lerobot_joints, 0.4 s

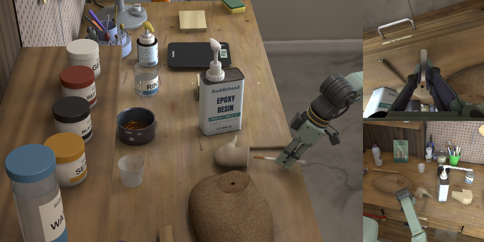R joints 102 92 -68 134 -89 84 -130, 594 -199 935, 44 -4 -90, 26 96 9, 8. Torso joints 611. Base. Camera 952 1031 1980, -5 -80 -59, -100 7 0
{"j1.pos": 102.4, "j2.pos": 92.1, "j3.pos": -67.6, "j4.pos": 134.3, "j5.pos": -89.1, "j6.pos": 83.6, "j7.pos": -130.4, "grip.pos": 7, "t1.pos": 610.6, "forward.pos": 0.0, "left.pos": 0.0, "turn_left.pos": 0.0}

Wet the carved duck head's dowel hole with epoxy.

{"j1.pos": 103.0, "j2.pos": 92.0, "j3.pos": -67.4, "j4.pos": 135.9, "j5.pos": -88.8, "j6.pos": 83.7, "j7.pos": -129.4, "grip.pos": 0, "t1.pos": 610.6, "forward.pos": 0.1, "left.pos": 0.0, "turn_left.pos": 0.0}
